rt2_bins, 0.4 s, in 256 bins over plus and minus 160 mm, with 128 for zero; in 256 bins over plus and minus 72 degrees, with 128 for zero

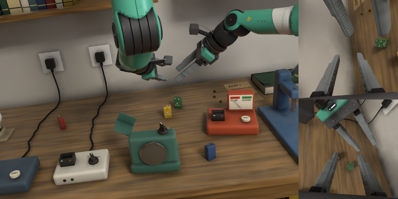R 240 64 160, 39 66 -65, 92 -27 29, 44. L 308 107 147, 74 -45 -50, -55 2 -83, 40. Base. Camera -667 204 522, 90 -3 -44, -9 -99 -12

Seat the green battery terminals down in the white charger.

0 148 110 97 125 149 111 115 132 119 136 105 135 135 128 128 128 128
